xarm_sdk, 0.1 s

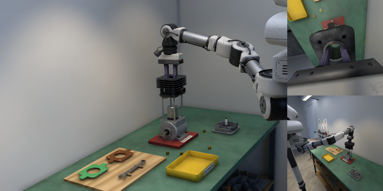R 808 -291 309, 0 0 -100, 100 -1 0, 31. Base. Camera -61 1241 680, 54 -80 -25, -84 -55 -6
arm.set_servo_cartesian([808.3, -291.2, 308.6, -179.9, 0.0, 89.3])
arm.set_gripper_position(241)
base.move(0.0, 0.0, 0.0)

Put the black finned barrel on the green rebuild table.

arm.set_servo_cartesian([799.6, -293.7, 340.6, -180.0, 0.1, 89.3])
arm.set_gripper_position(347)
